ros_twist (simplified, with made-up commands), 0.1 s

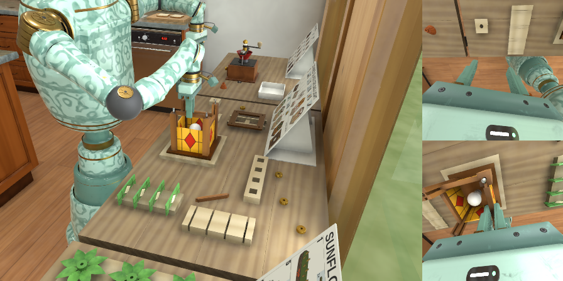R 419 -44 982, -1 0 -100, 0 -100 0, 9. L 305 400 1041, 2 1 -100, -24 -97 -1, 64. Base. Camera 736 -993 1468, -21 83 -51, 97 26 3

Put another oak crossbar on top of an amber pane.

right_twist: {linear: {x: 0.000, y: 0.000, z: 0.000}, angular: {x: 0.00, y: 0.00, z: 0.00}}
right_gripper: {position: 0.000}
left_twist: {linear: {x: 0.000, y: 0.000, z: 0.000}, angular: {x: 0.00, y: 0.00, z: 0.00}}
left_gripper: {position: 0.064}
cmd_vel: {linear: {x: 0.000, y: 0.000}, angular: {z: 0.00}}
